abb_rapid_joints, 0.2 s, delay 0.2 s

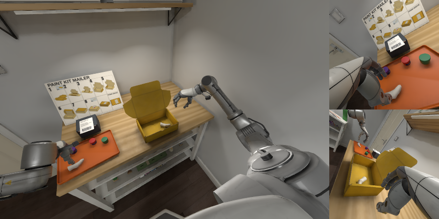R joints 22 48 2 95 87 -79 -45, 632 -398 932, 13 21 -97, 50 83 24, 44, tips 14 21 134, 25 81 136, 7 81 135, -11 81 131. L joints 72 67 -106 127 26 -69 118, 576 266 886, -1 -1 -100, -95 -32 1, 49, tips 13 -18 134, 24 -83 135, 6 -84 135, -11 -84 131. Torso joints 752. Base. Camera 131 -37 1457, 66 -32 -68, -43 -90 0
T_ROB_R: MoveAbsJ [21.7,48.0,2.1,94.6,87.3,-79.0,-44.9], vmax, fine, tool0;
T_ROB_R: g_MoveTo 43.7;
T_ROB_R: Set_thumb [13.7,20.9,134.1];
T_ROB_R: Set_index [24.7,80.9,135.5];
T_ROB_R: Set_middle [6.5,80.7,134.8];
T_ROB_R: Set_ring [-11.0,81.2,131.1];
T_ROB_L: MoveAbsJ [72.3,67.4,-106.3,126.9,25.9,-69.3,118.2], vmax, fine, tool0;
T_ROB_L: g_MoveTo 49.3;
T_ROB_L: Set_thumb [13.2,-17.9,134.1];
T_ROB_L: Set_index [24.4,-83.3,135.4];
T_ROB_L: Set_middle [6.2,-83.5,135.5];
T_ROB_L: Set_ring [-11.0,-83.9,131.2];
Set_torso [751.9];
Set_base [0.0,0.0,0.0];

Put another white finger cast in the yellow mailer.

T_ROB_R: Set_thumb [14.3,20.9,134.2];
T_ROB_R: Set_ring [-11.0,81.3,131.0];
T_ROB_L: MoveAbsJ [71.0,66.4,-106.3,125.8,24.9,-69.4,119.0], vmax, fine, tool0;
T_ROB_L: g_MoveTo 46.2;
T_ROB_L: Set_thumb [13.2,-19.9,134.1];
T_ROB_L: Set_index [24.4,-81.3,135.4];
T_ROB_L: Set_middle [6.2,-80.5,135.5];
T_ROB_L: Set_ring [-11.0,-81.9,131.2];
Set_base [-0.1,0.0,0.0];
